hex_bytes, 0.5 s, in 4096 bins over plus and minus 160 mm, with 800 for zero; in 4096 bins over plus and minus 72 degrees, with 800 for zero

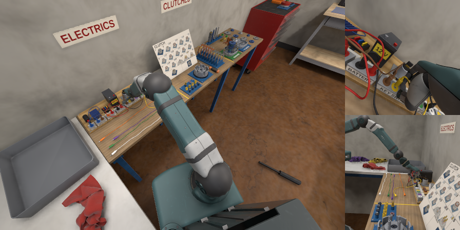R -307 731 670, -8 99 11, -58 -14 81, 0, tips 18 42 103, 20 51 106, 6 45 63. Base. Camera 1629, 0 81 59, 100 0 0

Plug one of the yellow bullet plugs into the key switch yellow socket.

81180180F800800800FF88068167F78087F38078008008008028007FF
